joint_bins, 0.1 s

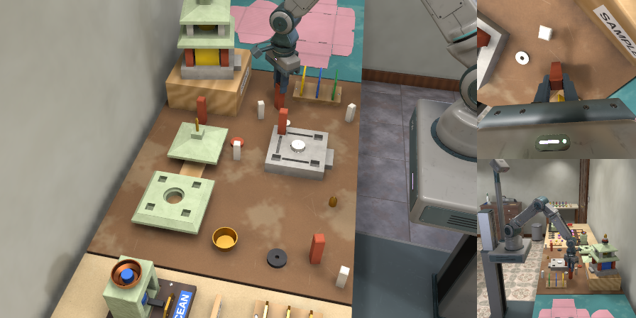R joints 30 46 10 101 -13 35 -58, 542 -201 83, -1 0 -100, 71 -70 0, 21. Torso joints 585. Base. Camera 383 860 873, 18 -67 -72, -96 -26 0

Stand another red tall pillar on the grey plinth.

128 125 128 129 129 130 128 26 128 128 128 128
